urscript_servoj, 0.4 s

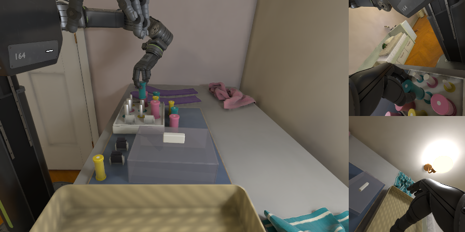R joints -14 128 25 112 102 -53 42, 502 -298 1134, 0 0 -100, 100 0 0, 81, tips 13 -10 103, 18 89 104, 3 90 105, -11 90 102, -24 88 86. L joints 93 50 -102 105 126 -63 -72, 426 118 927, -1 -3 -100, 42 91 -3, 19, tips 13 -22 104, 20 -54 105, 6 -53 105, -9 -36 47, -18 -35 43. Torso joints 686. Base. Camera 630 -569 1143, -10 90 -43, 99 13 5
servoj([-0.2483, 2.2260, 0.4368, 1.9469, 1.7887, -0.9241, 0.7275]) # right
rq_move(0) # right
set_thumb([0.013, -0.010, 0.103]) # right
set_index([0.018, 0.089, 0.104]) # right
set_middle([0.003, 0.090, 0.105]) # right
set_ring([-0.011, 0.090, 0.102]) # right
set_little([-0.024, 0.088, 0.086]) # right
servoj([1.6221, 0.8666, -1.7790, 1.8347, 2.2060, -1.1042, -1.2540]) # left
rq_move(196) # left
set_thumb([0.013, -0.022, 0.104]) # left
set_index([0.020, -0.054, 0.105]) # left
set_middle([0.006, -0.053, 0.105]) # left
set_ring([-0.009, -0.036, 0.047]) # left
set_little([-0.018, -0.035, 0.043]) # left
set_torso([0.686])
set_base([0.000, 0.000, 0.0000])

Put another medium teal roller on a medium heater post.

servoj([-0.2483, 2.2270, 0.4382, 1.9448, 1.7912, -0.9256, 0.7257]) # right
servoj([1.6112, 0.8559, -1.7847, 1.8108, 2.2242, -1.1097, -1.2702]) # left
rq_move(242) # left
set_thumb([0.014, -0.037, 0.100]) # left
set_index([0.019, -0.047, 0.103]) # left
set_middle([0.005, -0.045, 0.102]) # left
set_base([0.000, 0.000, -0.0003])
